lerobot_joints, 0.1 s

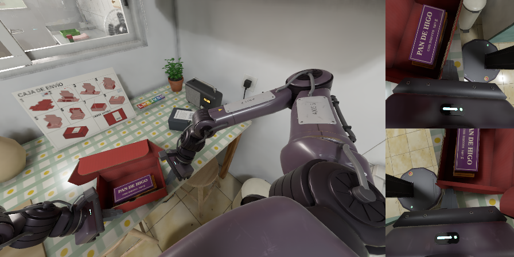R joints 99 62 -120 126 -41 7 60, 369 -103 51, 0 54 -84, 100 0 0, 0. L joints 100 59 -122 126 -40 6 63, 365 92 49, -1 -53 -85, -100 0 1, 0. Torso joints 629. Base. Camera 120 -45 592, 58 -39 -72, -56 -83 0
{"right_j1.pos": 98.6, "right_j2.pos": 62.4, "right_j3.pos": -119.6, "right_j4.pos": 125.9, "right_j5.pos": -41.3, "right_j6.pos": 6.8, "right_j7.pos": 60.1, "right_grip.pos": 0, "left_j1.pos": 100.4, "left_j2.pos": 59.2, "left_j3.pos": -121.7, "left_j4.pos": 126.1, "left_j5.pos": -40.1, "left_j6.pos": 6.3, "left_j7.pos": 63.0, "left_grip.pos": 0, "t1.pos": 629.2, "forward.pos": 0.0, "left.pos": 0.0, "turn_left.pos": 0.0}

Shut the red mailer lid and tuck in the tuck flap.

{"right_j1.pos": 98.2, "right_j2.pos": 59.2, "right_j3.pos": -118.4, "right_j4.pos": 120.3, "right_j5.pos": -41.2, "right_j6.pos": 9.8, "right_j7.pos": 59.4, "right_grip.pos": 0, "left_j1.pos": 100.9, "left_j2.pos": 55.8, "left_j3.pos": -121.7, "left_j4.pos": 120.3, "left_j5.pos": -39.3, "left_j6.pos": 9.6, "left_j7.pos": 62.6, "left_grip.pos": 0, "t1.pos": 629.6, "forward.pos": 0.1, "left.pos": 0.1, "turn_left.pos": 0.0}
